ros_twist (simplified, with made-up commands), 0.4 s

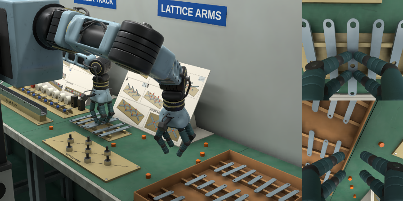R 326 -366 130, 13 6 -99, -38 93 1, 24, tips 18 -20 131, 19 20 131, -19 20 131, -19 -20 131. L 425 138 41, 0 0 -100, 1 100 0, 1, tips 19 9 129, 19 -9 129, -19 -8 129, -19 9 129. Base. Camera -491 -1167 662, 63 70 -32, 74 -67 1

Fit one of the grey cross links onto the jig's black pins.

right_twist: {linear: {x: 0.000, y: 0.000, z: 0.000}, angular: {x: 0.00, y: 0.00, z: 0.00}}
right_gripper: {position: 0.024}
right_thumb: {thumb_x: 0.000, thumb_y: 0.000, thumb_z: 0.000}
right_index: {index_x: 0.000, index_y: 0.000, index_z: 0.000}
right_middle: {middle_x: 0.000, middle_y: 0.000, middle_z: 0.000}
right_ring: {ring_x: 0.000, ring_y: 0.000, ring_z: 0.000}
left_twist: {linear: {x: -0.109, y: -0.166, z: 0.041}, angular: {x: 0.00, y: 0.00, z: -0.60}}
left_gripper: {position: 0.000}
left_thumb: {thumb_x: 0.000, thumb_y: -0.005, thumb_z: -0.003}
left_index: {index_x: 0.000, index_y: 0.005, index_z: -0.005}
left_middle: {middle_x: 0.000, middle_y: 0.007, middle_z: -0.004}
left_ring: {ring_x: 0.000, ring_y: -0.005, ring_z: -0.005}
cmd_vel: {linear: {x: 0.000, y: 0.000}, angular: {z: 0.000}}
